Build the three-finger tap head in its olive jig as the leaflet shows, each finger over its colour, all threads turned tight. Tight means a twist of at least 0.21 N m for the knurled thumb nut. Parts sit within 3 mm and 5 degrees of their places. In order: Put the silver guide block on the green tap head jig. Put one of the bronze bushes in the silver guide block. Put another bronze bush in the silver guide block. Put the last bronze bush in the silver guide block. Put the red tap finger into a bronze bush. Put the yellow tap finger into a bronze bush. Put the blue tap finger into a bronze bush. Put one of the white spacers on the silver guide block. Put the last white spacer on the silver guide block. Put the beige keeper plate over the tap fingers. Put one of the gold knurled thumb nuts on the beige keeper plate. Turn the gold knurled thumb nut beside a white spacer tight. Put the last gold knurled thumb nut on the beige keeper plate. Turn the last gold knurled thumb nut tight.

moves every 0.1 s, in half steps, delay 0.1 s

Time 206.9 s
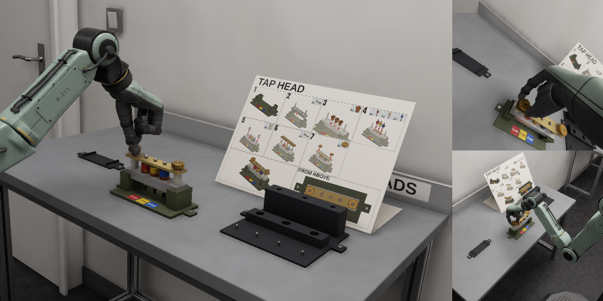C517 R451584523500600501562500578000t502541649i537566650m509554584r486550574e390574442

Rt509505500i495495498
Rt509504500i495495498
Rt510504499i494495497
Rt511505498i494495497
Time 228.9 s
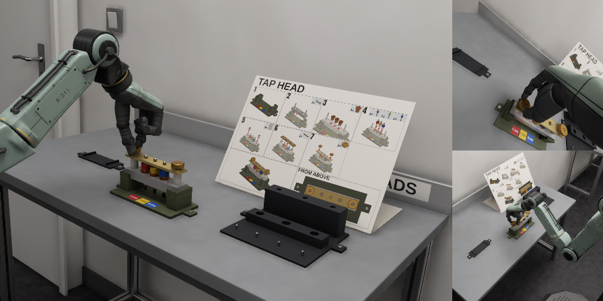C517 R451584523500600501562500578009t510536649i528572650m509554584r486550574e390574441

Ri495492498
Rt505500500i496500500
Rt503498500i499502500
Rt502497500i501504500
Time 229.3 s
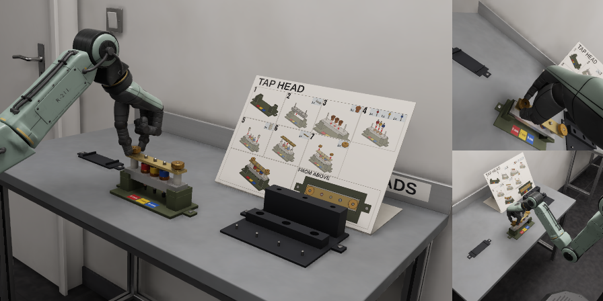C517 R451584523500600501562500578013t517533649i521575651m509554584r486550574e390574441

Rt499498500i503503500
Rt492500500i508500500
Rt486505500i513496500
Rt485509499i514492499
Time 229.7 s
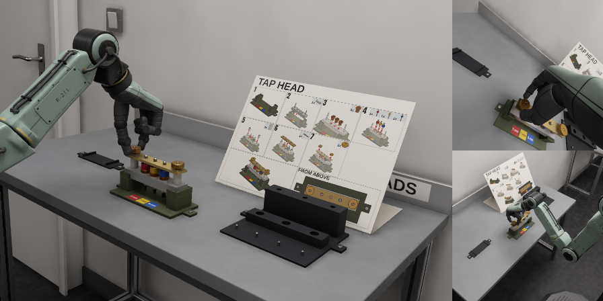C517 R451584523500600501562500578016t513530649i527577651m509554584r486550574e390574441

Rt490509499i508492499
Rt499508500i501492499
Rt506509500i496491499
Rt508509500i494491498
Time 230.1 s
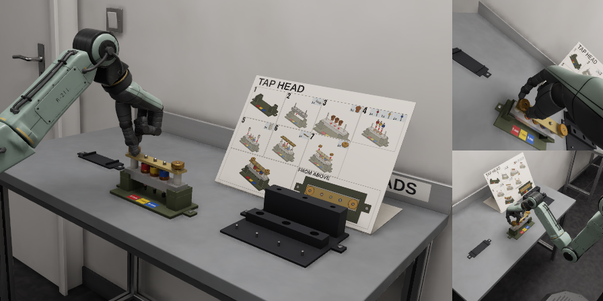C517 R451584523500600501562500578003t501540649i538569650m509554584r486550574e390574441

Rt508505500i495494498
Rt508504500
Rt509504499i495495497
Rt510504499i494495498
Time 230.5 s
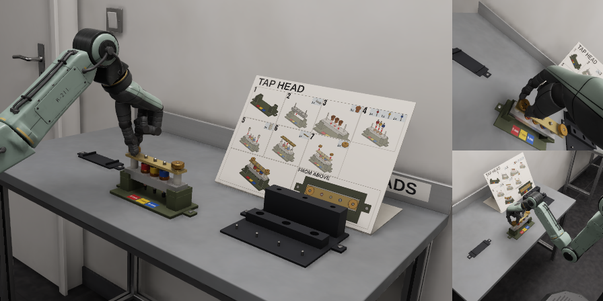C517 R451584523500600501562500578002t504540649i535568650m509554584r486550574e390574441

Rt511505498i493495497
Rt512506498i493494497
Rt512507498i494494497
R500500500t511508498i495493497
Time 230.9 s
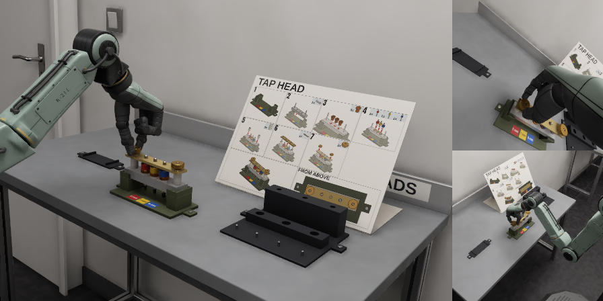C517 R451584523500600501562500578009t510535649i528572650m509554584r486550574e390574441

Rt509509498i497492498
Rt503499500i497501500
Rt502497500i499504500
Rt500497500i500504500
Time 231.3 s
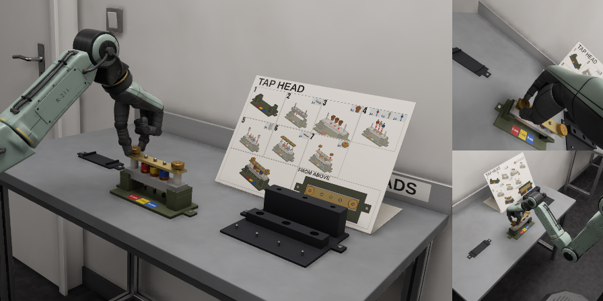C517 R451584523500600501562500578014t517532649i521575650m509554584r486550574e390574441

Rt495499500i505502500
Rt488503500i511498500
Rt485507500i515493500
Rt487509500i512492500
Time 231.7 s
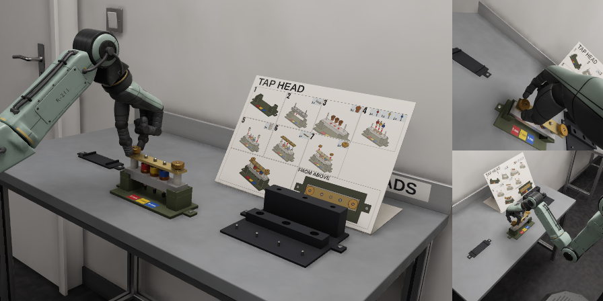C517 R451584523500600501562500578015t509532649i530576650m509554584r486550574e390574441

Rt496509499i505492499
Rt504509499i498491498
Rt508509499i494490498
Rt509505500i495493498
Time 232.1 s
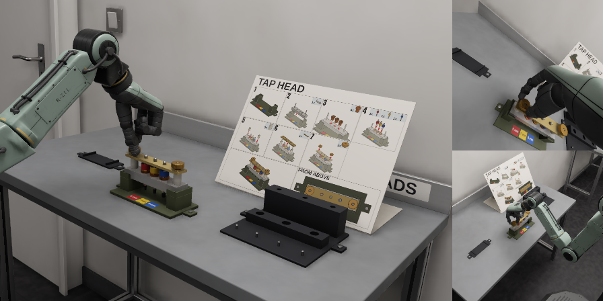C517 R451584523500600501562500578000t502541649i537567650m509554584r486550574e390574441

Ri495494498
Rt509504500i495495498
Rt510505499i494495497
Rt511505499i494495497
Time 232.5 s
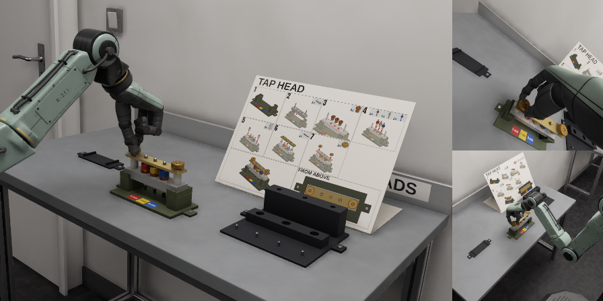C517 R451584523500600501562500578004t505539649i534569651m509554584r486550574e390574441

Rt511505498i493495497
Rt512506498i493494497
Rt512508498i494493498
Rt510509498i496492498
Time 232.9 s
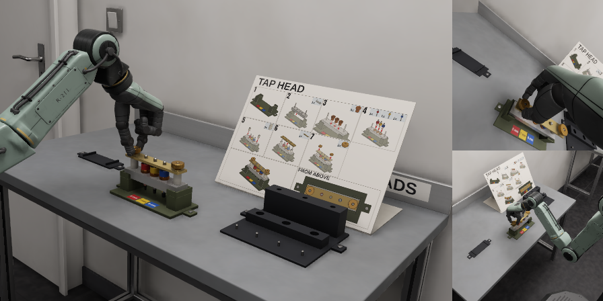C517 R451584523500600501562500578011t513534649i525573650m509554584r486550574e390574441

Rt505500500i497501500
Rt503498499i499503499
Rt501497499i500504499
Rt497498500i503503500
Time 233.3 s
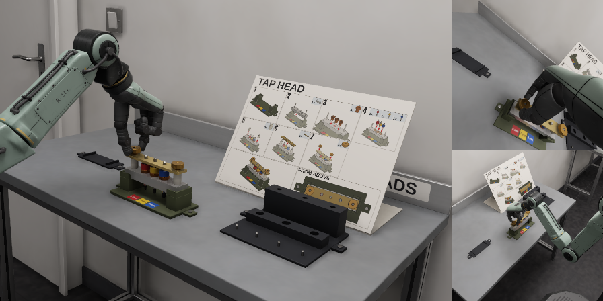C517 R451584523500600501562500578015t518531649i521576650m509554584r486550574e390574441

R500500500t490501500i509500500
Rt485506500i514495500
Rt486509500i514492500
Rt492509500i507492500
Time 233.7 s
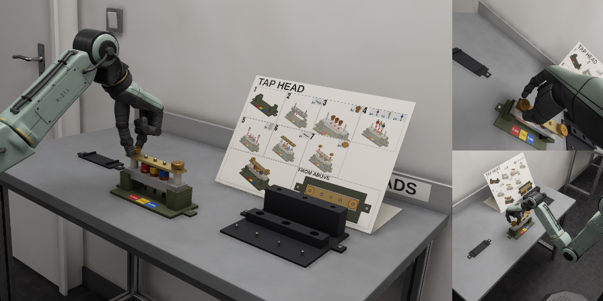C517 R451584523500600501562500578012t506533649i534575650m509554584r486550574e390574441

Rt501509500i500491499
Rt507509499i495490498
Rt508509499i494491498
Rt509505500i495494498
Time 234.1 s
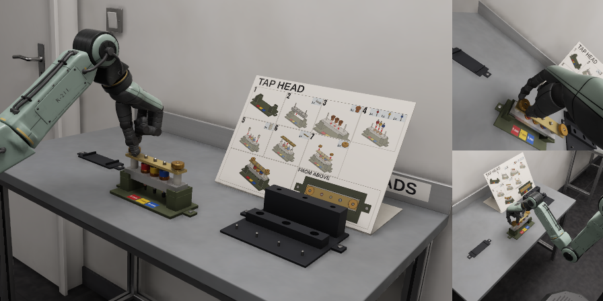C517 R451584523500600501562500578000t502541649i537567650m509554584r486550574e390574441

Rt509504500i495495498
Rt510504499i495495497
Rt511504499i494495497
Rt511505498i493495497
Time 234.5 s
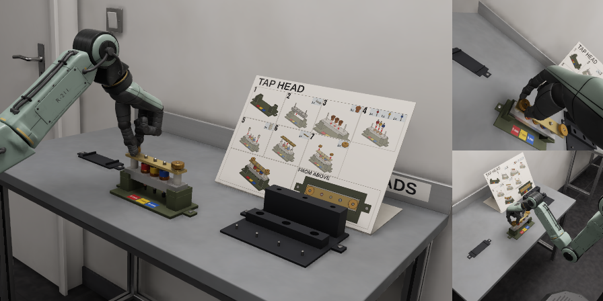C517 R451584523500600501562500578005t506538649i533569650m509554584r486550574e390574441

Rt512506498i493494497
Rt511507498i493494497
Rt510509498
Rt508510498i497492498
